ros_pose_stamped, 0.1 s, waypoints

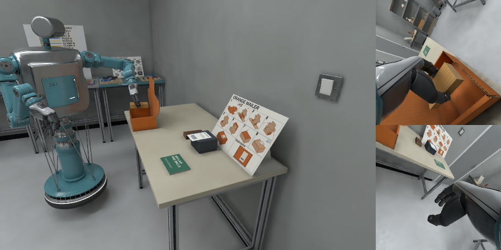R 443 -201 914, 8 3 -100, 95 30 8, 38, tips 15 20 125, 21 73 125, 4 73 125. L 480 332 920, 16 22 -96, -82 57 -1, 54, tips 15 -13 124, 21 -82 125, 4 -82 125. Base. Camera 1615 -561 1366, -56 73 -40, 79 61 1
right_pose: {position: {x: 0.4434, y: -0.2009, z: 0.9142}, orientation: {x: 0.592, y: 0.805, z: 0.034, w: 0.024}}
right_gripper: {position: 0.0380}
right_thumb: {thumb_x: 0.0154, thumb_y: 0.0204, thumb_z: 0.1247}
right_index: {index_x: 0.0212, index_y: 0.0732, index_z: 0.1251}
right_middle: {middle_x: 0.0043, middle_y: 0.0734, middle_z: 0.1253}
left_pose: {position: {x: 0.4798, y: 0.3317, z: 0.9197}, orientation: {x: -0.458, y: 0.879, z: 0.060, w: 0.121}}
left_gripper: {position: 0.0541}
left_thumb: {thumb_x: 0.0151, thumb_y: -0.0128, thumb_z: 0.1245}
left_index: {index_x: 0.0212, index_y: -0.0815, index_z: 0.1254}
left_middle: {middle_x: 0.0041, middle_y: -0.0822, middle_z: 0.1252}
base: {forward: 0.0000, left: 0.0000, turn_left: 0.000}

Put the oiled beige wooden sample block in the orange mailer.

right_pose: {position: {x: 0.4436, y: -0.2015, z: 0.9144}, orientation: {x: 0.591, y: 0.805, z: 0.035, w: 0.023}}
right_gripper: {position: 0.0389}
right_thumb: {thumb_x: 0.0155, thumb_y: 0.0205, thumb_z: 0.1248}
right_index: {index_x: 0.0213, index_y: 0.0735, index_z: 0.1253}
right_middle: {middle_x: 0.0043, middle_y: 0.0741, middle_z: 0.1260}
left_pose: {position: {x: 0.5341, y: 0.3107, z: 0.9197}, orientation: {x: -0.454, y: 0.881, z: 0.059, w: 0.118}}
left_gripper: {position: 0.0397}
left_thumb: {thumb_x: 0.0165, thumb_y: -0.0407, thumb_z: 0.1186}
left_index: {index_x: 0.0201, index_y: -0.0636, index_z: 0.1232}
left_middle: {middle_x: 0.0040, middle_y: -0.0724, middle_z: 0.1235}
base: {forward: 0.0001, left: 0.0003, turn_left: 0.000}
